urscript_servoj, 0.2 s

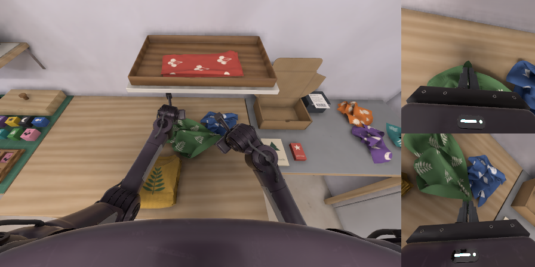R joints -3 11 -20 122 -19 -83 -1, 478 -98 944, 53 10 -84, 61 -74 30, 3. L joints 22 1 -19 73 8 -57 16, 681 128 858, 62 0 -78, 5 -100 3, 2. Torso joints 789. Base. Head 0 55. Camera 128 0 1489, 57 0 -82, 0 -100 0
servoj([-0.0594, 0.1941, -0.3426, 2.1375, -0.3386, -1.4480, -0.0116]) # right
rq_move(248) # right
servoj([0.3869, 0.0254, -0.3327, 1.2749, 0.1314, -0.9886, 0.2730]) # left
rq_move(250) # left
set_torso([0.789])
set_base([0.000, 0.000, 0.0000])
set_head([0.0004, 0.9596])

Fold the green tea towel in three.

servoj([-0.0551, 0.2317, -0.3542, 2.1433, -0.3297, -1.4274, 0.0048]) # right
rq_move(255) # right
servoj([0.2893, 0.0644, -0.3476, 1.4193, 0.1682, -0.9970, 0.2765]) # left
rq_move(247) # left
